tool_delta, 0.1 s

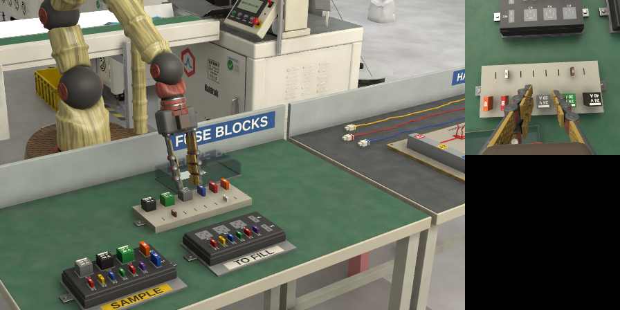R -97 772 1620, 19 94 -29, -83 0 -56, 36. Base. Camera 848, 1 40 92, 100 -2 0

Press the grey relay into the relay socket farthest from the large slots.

R481502514500500500500 B500500500
